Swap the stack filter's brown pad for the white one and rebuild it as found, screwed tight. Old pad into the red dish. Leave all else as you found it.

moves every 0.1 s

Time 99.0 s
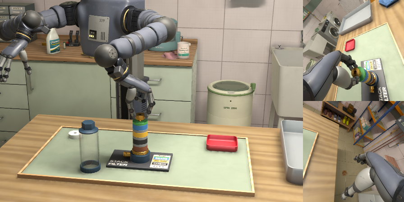C520 R373620645500600500442500419096t515488623i521606624m504606625r487607622l472604602e342592729 L491633581500600500406500465023t514472624i524435625m506435625r490458556l478458551e511575640

L501500500501466500500t504484496m500506498r500499499e469501495
L501498500500481500500
L501496500500493500500
hold
L501498500
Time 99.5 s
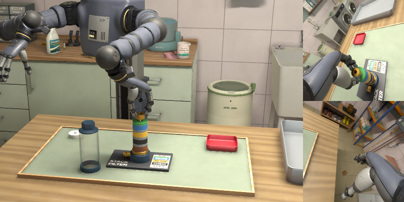C520 R373620645500600500442500419096t515488623i521606624m504606625r487607622l472604602e342592729 L491633581500600500417500444023t515472624i524434625m506435625r490457556l478458551e503575638

hold
hold
L501494500e497492500
L501488501e498486501
L502482505500502501500e507481502
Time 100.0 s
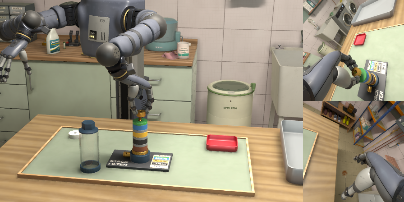C520 R373620645500600500442500418096t515488623i521606624m504606625r487607622l472604602e342592729 L492630581500600500417500444023t516472624i524434625m507435625r490457556l478458551e503572638

L503480510500506501500t502489497i499506498m500505498e519481505
L507484518500510500500e531483508
L510490525501514500500t502487497i498507498m499506498e539488511
L511496527501517500500t502485496i498508498e540492513
L510501525500518500500t502484496m500507498
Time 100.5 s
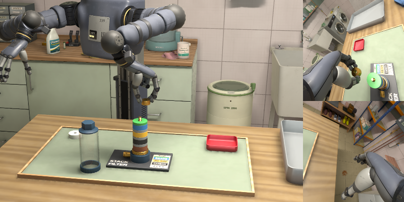C520 R373620645500600500442500418096t515488623i521606624m504606625r487607622l472604602e342592729 L496624592500600499406500465023t516472624i523433625m506435625r490457556l478458551e519565643

L508509522500518500500t501485496
L506516518501518500500
L504523514501518500500
L504528512501518500500
L504530511501518500500
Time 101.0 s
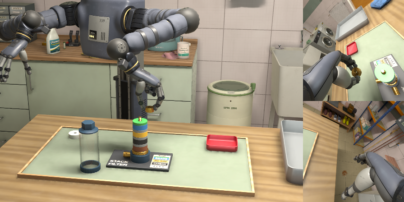C520 R373620645500600500442500419096t515488623i521606624m504606625r487607622l472604602e342592729 L499636600500600500400500498023t516472624i523433625m506435626r490457556l478458551e533568649

L504531510500518500500
L504531510500518500500
L504531511500518500500
L503530511500518500500
L504531511500518500500e516518509
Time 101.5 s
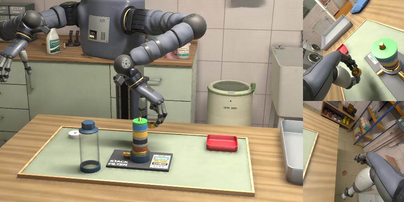C520 R373620645500600500442500419096t515488623i521606624m504606625r487607622l472604602e342592729 L501652606500600501405500532023t516472624i523433625m507435626r490457556l478458551e540574652

L504531510500518500500
L505530510500518501500t500485496
L503527509500516501500
L503524508500514500500
Re500499500 L502520506499510500500e506509505
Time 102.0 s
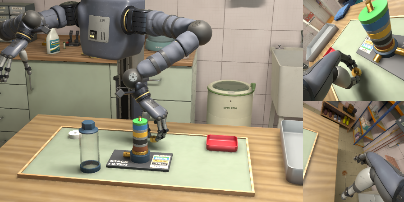C520 R373620645500600500442500419096t515488623i521606624m504606625r487607622l472604602e342592729 L503667611500600501419500558023t515472624i523433625m507434626r490457556l478458551e546581656

L501516504499506500500e504510504
L501513502500503500500
L501510501t500489497i499506498m500505498
L500505500t500496499i500502499m500502499
Lt500501500i500499500m500499500
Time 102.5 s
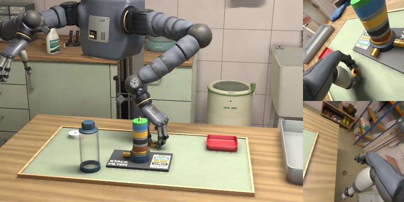C520 R373620645500600500442500419096t515488623i521606624m504606625r487607622l472604602e342592729 L503673611500600500421500562024t515473624i524433625m507434626r490457556l478458551e546584656

Lt500502500i500498500m500498500
Lt500503500i500497500m500497500
L500501500t500504500i500496500m500496500
L500502500t500506500i500494500m500493500r500502504l500501502
L500502501i500496500m500495500l501502505
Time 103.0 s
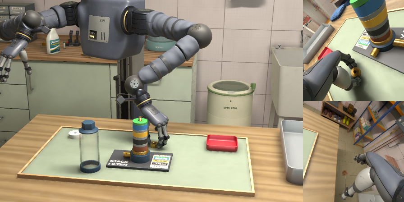C520 R373620645500600500442500419096t515488623i521606624m504606625r487607622l472604602e342592729 L503673611500600500421500561036t515478624i524427625m507427626r490458558l478459552e546584656

Lr500502507l500501504
L500501500
Lr500500504l500500502
L500500500r500500502
Lr500500502l500500502
L500499500t500503500i500497500m500497500r500500502l500500502
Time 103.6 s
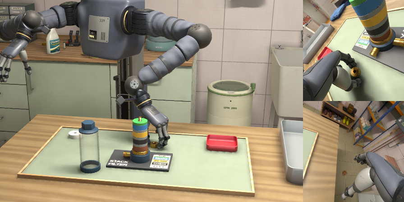C520 R373620645500600500442500419096t515488623i521606624m504606625r487607622l472604602e342592729 L503674611500600500421500561040t515480624i524426625m506426625r490460564l478460557e546584656

L500494500m500496500
L501487500499501500500t500504500i500496500m500496500
L506476497498504502500t500510500i500491500m500491500
L513468493497508503500l501501501
L520466488496512504500
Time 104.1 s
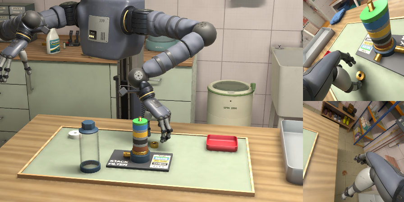C520 R373620645500600500442500418096t515488623i521606624m504606625r487607622l472604602e342592729 L506664609498600498425500566058t515490624i524417625m507417626r490459566l478460559e553583663

L525469485495516506500
L525471482494517507500
L521473481493517506500
L512477479493517506500
L504481478493517506500
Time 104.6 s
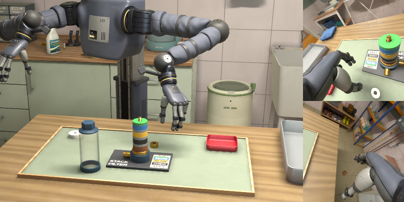C520 R373620645500600500442500419096t515488623i521606624m504606625r487607622l472604602e342592729 L516649600485598490448501586062t515492624i524415625m507415625r490459566l479461560e566584682

L494487476494517506500
L487491474494517506500
L481495474494516506500
L479498477495513505500
L483500484496509504500
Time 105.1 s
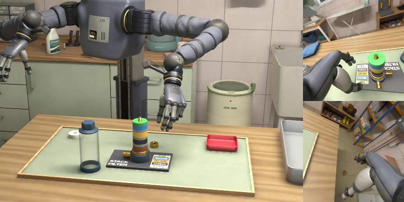C520 R373620645500600500442500419096t515488623i521606624m504606625r487607622l472604602e342592729 L508645586471595487475506597062t515492624i524415625m507415625r490459566l479461560e565583679

L489500491497506503500
L495500496
hold
hold
hold
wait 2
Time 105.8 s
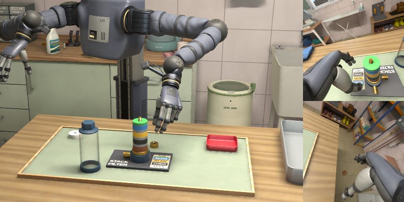C520 R373620645500600500442500419096t515488623i521606624m504606625r487607622l472604602e342592729 L505645583468594486480508598062t515492624i524415625m507415625r490459566l479461560e564583677

L496501500
L491503499
L484506498
L478507497
L476506497500501500500
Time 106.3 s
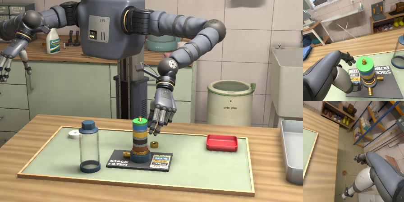C520 R373620645500600500442500419096t515488623i521606624m504606625r487607622l472604602e342592729 L499647583468594486480508598062t515492624i524415625m507415625r490459566l479461560e561583673

L477504497t500498500i500501500
L483502497t501492500i500504500m500503499r500500499l500500499
L488501498t500495500m500504500r500501500l500499500
L494500499500499500500t500495500i500505500m500505500l500500501
Lt500496500i500505500m500505500r500500501l500500501
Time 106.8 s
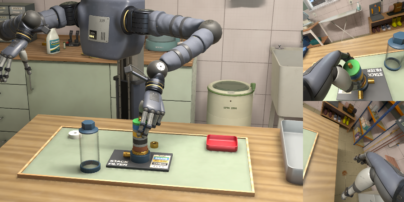C520 R373620645500600500442500419096t515488623i521606624m504606625r487607622l472604602e342592729 L491649581468594486481508598053t515486624i524419625m507419625r490460566l479461560e557582667

Li500505500m500505500
Lt500496500i500505500m500505500
Lt500502500i500504500m500505500
Lt500501500i500499500m500501500
Lt500491499i500502500m500503499r500500498l500500499
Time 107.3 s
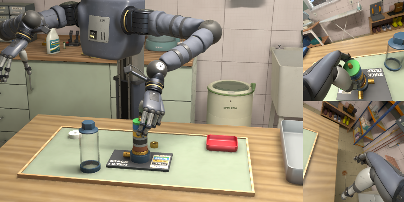C520 R373620645500600500442500419096t515488623i521606624m504606625r487607622l472604602e342592729 L491648581468594486480508598047t515486624i524424625m506424625r490460567l479461560e557582667

L500500501t501482497i499507499m500507498r500500497l501500497
L500500501500501500500t501477495i499510498m499510497
Lt501480496m499511497r500500497l501500497
Lt501479496i499511498m500513497r500500497l501500497
Lr500500497
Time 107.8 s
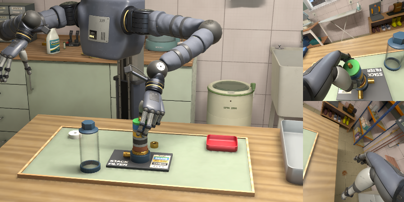C520 R373620645500600500442500419096t515488623i521606624m504606625r487607622l472604602e342592729 L491649581468594486481508598042t515482624i524425625m506424625r490460562l479461556e557582667

L500499500r500500497l500500498
L500495500r500500497l500500498
L500490501
L500479501r500499498l500499498
L500470501
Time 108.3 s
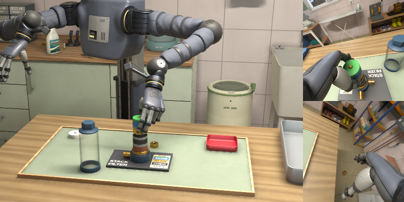C520 R373620645500600500442500419096t515488623i521606624m504606625r487607622l472604602e342592729 L491644581468594486481508598042t515482624i524426625m507424625r491460558l479460553e558582668

L500464501
L499462502r499499499l500499499
L496462507
L492463514500501500500
L485466525500503499500r500499499l500499499
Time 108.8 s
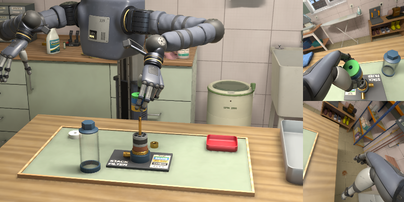C520 R373620645500600500442500419096t515488623i521606624m504606625r487607622l472604602e342592729 L489625584468594486482508598042t515482624i524426625m507425625r490459557l478459552e560582671

L480472534500504499500
L478490539501504500500
Re501500500 L478511538501504500500e504505505
L483532529500505499500
L488545519500505500500
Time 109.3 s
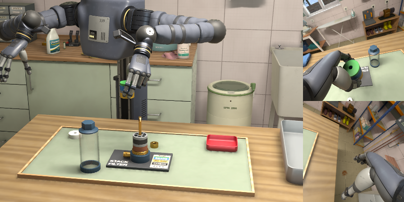C520 R373620645500600500442500419096t515488623i521606624m504606625r487607622l472604602e342592729 L479624602468594488489509599042t515482624i524426625m507425625r490458556l478458551e562583674

L491553516501504500500
L491552516501503500500
L491551516500503500500
L491551516500504500500
L491550515500504499500
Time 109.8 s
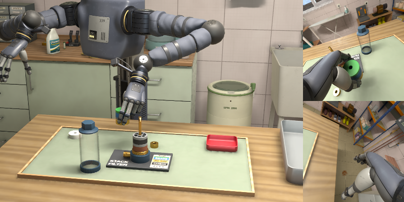C520 R373620645500600500442500419096t515488623i521606624m504606625r487607622l472604602e342592729 L474652611467594491496508600042t515482624i524426625m507425625r490458556l478458551e559583670

L492547514500503499500
L494539511500502500500
L495529508500502500500
L498520505
L499513503
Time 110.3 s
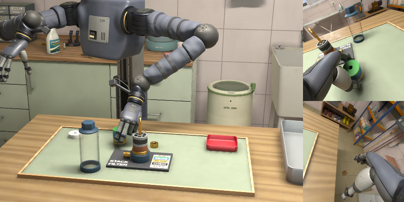C520 R373620645500600500442500419096t515488623i521606624m504606625r487607622l472604602e342592729 L471671616468594493501508600042t515482624i524426625m507425625r490458556l478458551e553585663

L500506501
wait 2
L500500500t500489498i500505499m500506498
L500500500500499500500t500501500i500501500m500501500
L500500500500500500500t500502500i500498500m500499500
L500499500t500502500i500497500m500497500
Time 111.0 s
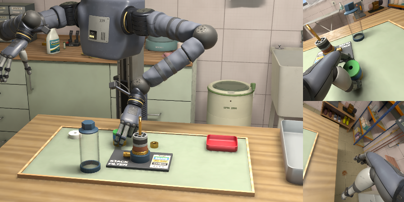C520 R373620645500600500442500419096t515488623i521606624m504606625r487607622l472604602e342592729 L471673616468594493500508600045t515484624i524425625m507424625r490458556l478458551e552586662

L500495500t500503500i500496500m500496500
L500488501t500507500i500492500m500492500r500501502l500501501
L500476501t500507500i500492500m500493500r500503503l501503503
L500467499r500501506l500501504
L500462493500499500500t500502500l500501503
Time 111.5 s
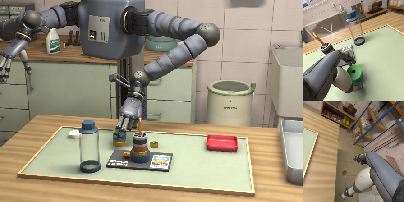C520 R373620645500600500442500419096t515488623i521606624m504606625r487607622l472604602e342592729 L471664616468594493500508600061t515492624i524416625m507415625r490460560l478460554e556584666

L499460484501498501500r500501503l500499504
L499461474501497501500r500500502l501501504
L500463466501497501500r500500502l501501504
L500464463502496501500r500499503
L500463463502496501500r500500502
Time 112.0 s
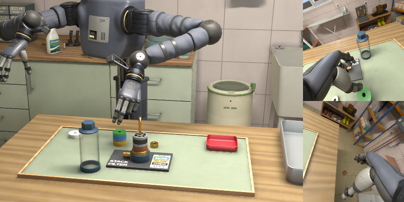C520 R373620645500600500442500419096t515488623i521606624m504606625r487607622l472604602e342592729 L471643602467594493495505600063t515492624i524415625m507415625r490460564l479461559e556582667

L503464463501496501500r500500502
L508467463501495501500e492493491
L520475467502494501500e497494497
L532484472502494501500
L538497482502495501500
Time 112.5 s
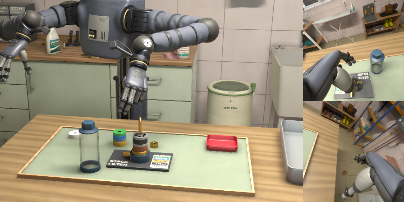C520 R373620645500600500442500419096t515488623i521606624m504606625r487607622l472604602e342592729 L479629584466594494486502599063t515492624i524415625m507415625r490460566l479461559e554580664

L536505491501496501500
L527508497501497501500
L516505500
L507502500500499500500
hold
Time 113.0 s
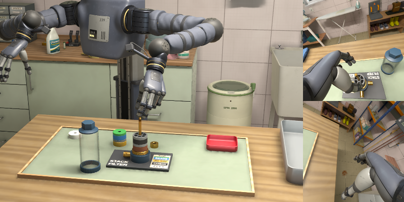C520 R373620645500600500442500419096t515488623i521606624m504606625r487607622l472604602e342592729 L491631581465593494481500598063t515492624i524415625m507415625r490460566l479461559e558581669

hold
hold
L500505501
L500511501
L500518500
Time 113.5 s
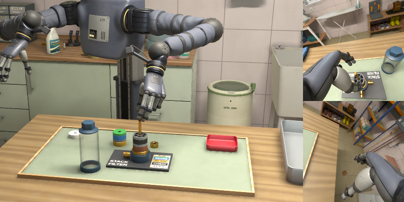C520 R373620645500600500442500419096t515488623i521606624m504606625r487607622l472604602e342592729 L491634581465593493481500598063t515492624i524415625m507415625r490460566l479461559e558581669

L500523500
L500526500
L500526500
L500526500
L500526500
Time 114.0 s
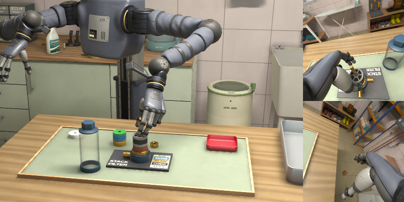C520 R373620645500600500442500419096t515488623i521606624m504606625r487607622l472604602e342592729 L491648581465593494481500598063t515492624i524415625m507415625r490460566l479461559e556582667

L500526501
L499525501t500496500i500502500m500503500
L500520500t500495500i499503500m500502500r500500499
L500513500t500497500i500504500m500503500r499500500
L500506500t500496500i500506500m500505500
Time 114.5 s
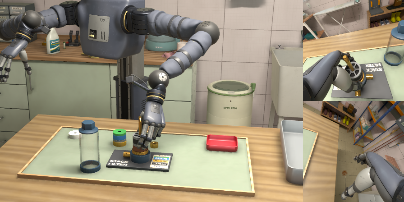C520 R373620645500600500442500419096t515488623i521606624m504606625r487607622l472604602e342592729 L491659581465593494481500598056t515489624i524419625m507417625r490460566l479461559e554583664

L500502500500499500500t500496500
Li500505500m500505500
Lt499496500i500505500m500505500r501500500
Lt499496500m500505500
Lt500501500i500504500m500501500
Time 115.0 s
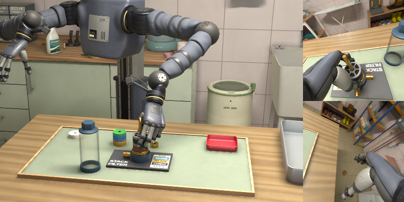C520 R373620645500600500442500419096t515488623i521606624m504606625r487607622l472604602e342592729 L491659581465593493480500598045t515485625i524425625m507424626r490460566l479461560e554583664

Lt500496499i499501500m500502499
L500499501500501500500t501490499i499503500m500505499r500500498l500500498
Lt501483497i499506499m499508498r500500497
Ll501500497
Lt501484497i499509498m500510497r500500497
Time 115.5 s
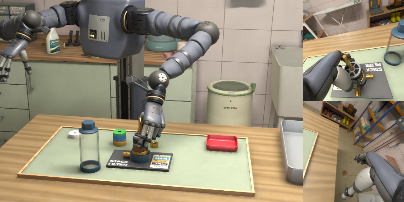C520 R373620645500600500442500419096t515488623i521606624m504606625r487607622l472604602e342592729 L491659581465593494481500598043t516482624i524425625m506424625r491460563l479461557e554583664

Lr500500497l501499497
L500499500
L500495500r500500497l500500498
L500490500l500500498
L500481501t500484497r499500497l500500498
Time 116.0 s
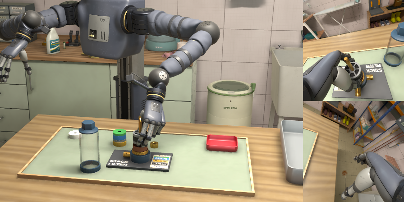C520 R373620645500600500442500419096t515488623i521606624m504606625r487607622l472604602e342592729 L491656581465593494481500598042t516483624i523426625m507425625r491460559l479460553e554583664

L500472501
L500465501
L500462500r500499499l500499499
L500462501
L500462501
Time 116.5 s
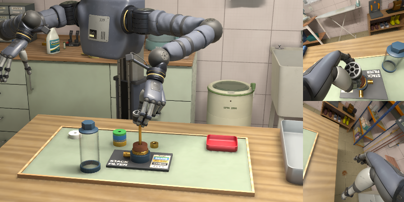C520 R373620645500600500442500419096t515488623i521606624m504606625r487607622l472604602e342592729 L491637581465593493481500598042t516483624i524426625m507424625r490460557l479459552e557581668

L497464506500501500500r500499499l500499499
L492466514
L484474527500503499500
L478483538500505499500r500498499
L474493544500505500500
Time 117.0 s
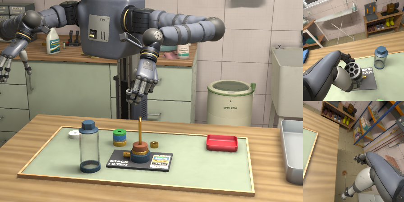C520 R373620645500600500442500418096t515488623i521606624m504606625r487607622l472604602e342592729 L484623594465594495486500599042t515483624i523427625m507425625r490458556l478458551e560580672

L474503544500505500500
L478520538501506499500
L483535530501506499500
L486544523500506500500
L489547519500505500500
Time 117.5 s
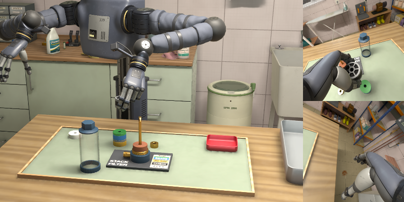C520 R373620645500600500442500419096t515488623i521606624m504606625r487607622l472604602e342592729 L474639611466594498496500600042t515483624i523427625m507425625r490457556l478458551e561580673

L491543516501504500500
L492537513501504500500
L495528508
L498520504500501500500
L500514502
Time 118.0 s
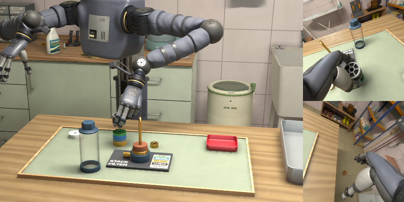C520 R373620645500600500442500418096t515488623i521606624m504606625r487607622l472604602e342592729 L471655616466594501501500600042t515483624i523427625m507425625r490457556l478458551e558582669

L500511501
L500507501
L500502500
hold
hold
L500504500t499484497i500507499m499509498
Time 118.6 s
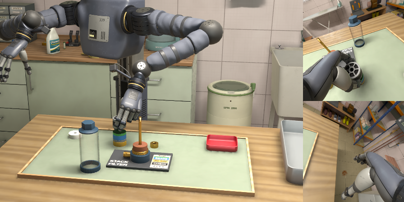C520 R373620645500600500442500419096t515488623i521606624m504606625r487607622l472604602e342592729 L471658617466594501501500600042t515483624i523427625m507425625r490457556l478458551e558582668

L500509500
L500511500
L500509500
L500505500
hold
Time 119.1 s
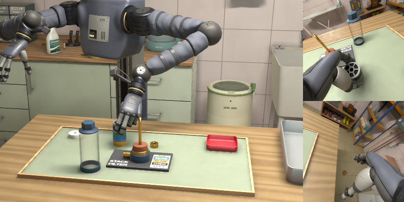C520 R373620645500600500442500419096t515488623i521606624m504606625r487607622l472604602e342592729 L471662616466594501501500600042t514482624i524427625m506424625r490457556l478458551e556583667

hold
Lt501488498i499505499m500507498
L500500500500499500500t500496500i500502500m500502500
Lt500501500i500499500m500499500
L500499501500501500500t500502500i500498500m500498500
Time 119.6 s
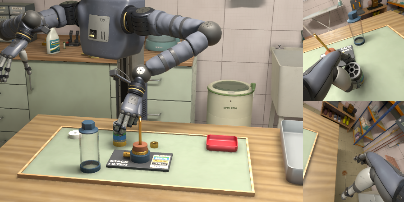C520 R373620645500600500442500419096t515488623i521606624m504606625r487607622l472604602e342592729 L471662616466594500500500600045t514484624i524426625m506423625r490457556l478458551e556583667

L500494501t500503500i500496500m500497500
L500487500t500504500i500496500m500496500
L500476499t500507500i500491500m500493500r500502504l500501504
L500466496499499500500t501505500r500501504l500501503
L500463484499498500500r500502507l501502506
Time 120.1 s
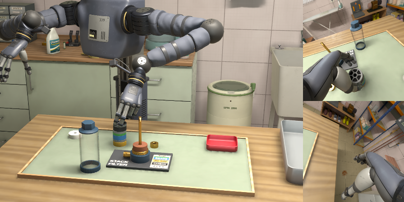C520 R373620645500600500442500419096t515488623i521606624m504606625r487607622l472604602e342592729 L471650615466594500500500600060t514491624i524416625m506416625r490459559l478459554e559582670

L499464471500497500500l500501503
L499466462500496500500i499499500m501499500r499500504l500500503
L500468459500496500500r500500502l500500502
L502469458499495500500r500500502
L507470458499494501500
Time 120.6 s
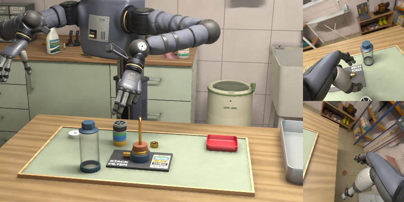C520 R373620645500600500442500419096t515488623i521606624m504606625r487607622l472604602e342592729 L472633594466594497492501600062t515492624i523415625m507415625r490460565l478461558e555581665

L519477462499494501500r500500502l501500501
L531486468499494501500r500500501
L538498479498494500500
L537506489498495500500
L528508496499497500500
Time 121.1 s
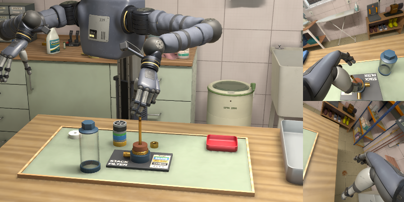C520 R373620645500600500442500418096t515488623i521606624m504606625r487607622l472604602e342592729 L488630581465593492482502598062t515492624i523415625m507415625r490460566l479460559e557581667

L517506499500498500500
L507503501
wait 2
L500500500
hold
Lt500502501i499497501m499505499
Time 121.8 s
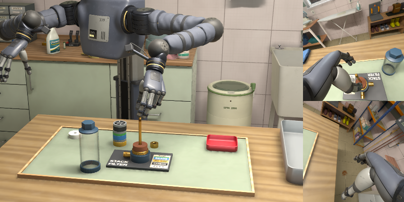C520 R373620645500600500442500419096t515488623i521606624m504606625r487607622l472604602e342592729 L491631581466593491481502598062t515492624i523415625m507415625r490460566l479460559e558580669

Lt500509501i497490501m498522490
Lt500515500i494484500m499535472
Lt500517498i493484498m500533457
Lt500512498m503519465
Lm502506480
